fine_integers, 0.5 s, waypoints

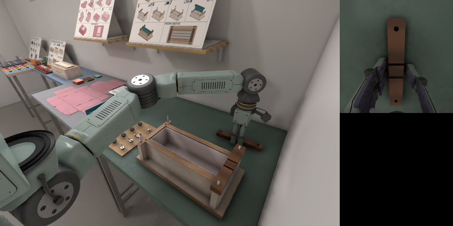R 805 -241 23, 0 0 -100, 100 3 0, 40. Base. Camera 252 -349 478, 64 55 -54, 62 -78 -5
80460,-24091,2276,21796,22539,-7,4041,0,0,0

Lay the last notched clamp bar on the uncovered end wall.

80467,-24092,2296,21791,22538,-14,40,0,10,0
